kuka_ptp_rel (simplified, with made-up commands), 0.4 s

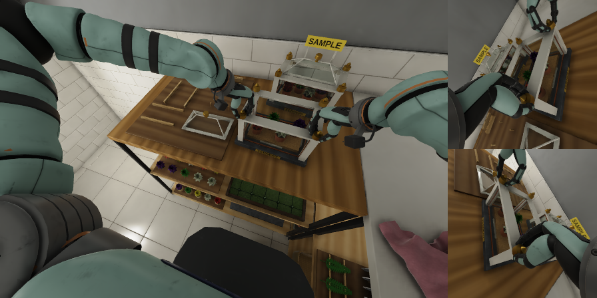R joints 66 56 -41 122 91 -93 62, 484 -102 149, 0 0 -100, 79 62 0, 15, tips 9 26 104, 18 52 105, 3 56 105. L joints 113 70 -102 117 92 -43 48, 507 118 149, 0 0 -100, -75 67 0, 16, tips 15 -25 104, 20 -55 105, 5 -52 105. Torso joints 205. Base. Head 20 47. Camera 155 30 494, 50 23 -83, 34 -94 -6

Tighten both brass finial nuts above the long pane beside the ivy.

R: PTP_REL {A1 3.06, A2 0.10, A3 -4.11, A4 2.56, A5 -3.51, A6 -5.92, A7 18.10}
R: GRIP(0.0)
R: SET_thumb({thumb_x 1.8, thumb_y 0.1, thumb_z -0.2})
L: PTP_REL {A1 -3.36, A2 0.50, A3 3.42, A4 -3.53, A5 14.17, A6 1.69, A7 -25.42}
L: GRIP(0.1)
L: SET_thumb({thumb_x 0.2, thumb_y -7.3, thumb_z -5.0})
L: SET_index({index_x -0.5, index_y 3.7, index_z -2.4})
L: SET_middle({middle_x 0.1, middle_y 3.4, middle_z -1.8})
